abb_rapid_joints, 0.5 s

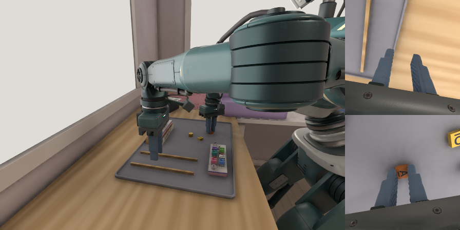R joints 84 60 -113 134 -113 72 -45, 296 -214 25, 0 0 -100, 83 55 0, 17. L joints 94 41 -100 98 -88 82 51, 474 177 122, 0 0 -100, 12 99 0, 28. Torso joints 345. Base. Camera 376 629 390, 11 -94 -33, -99 -12 0
T_ROB_R: MoveAbsJ [83.9,59.7,-113.3,133.7,-112.7,72.0,-45.2], vmax, fine, tool0;
T_ROB_R: g_MoveTo 17.0;
T_ROB_L: MoveAbsJ [93.8,40.7,-100.4,98.4,-88.3,82.0,50.8], vmax, fine, tool0;
T_ROB_L: g_MoveTo 27.8;
Set_torso [344.7];
Set_base [0.0,0.0,0.0];

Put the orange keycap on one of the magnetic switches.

T_ROB_R: MoveAbsJ [84.6,57.7,-111.6,134.7,-110.9,73.9,-41.0], vmax, fine, tool0;
T_ROB_R: g_MoveTo 0.0;
T_ROB_L: MoveAbsJ [93.7,40.7,-100.4,98.4,-88.3,82.0,50.7], vmax, fine, tool0;
Set_base [0.1,0.0,0.0];
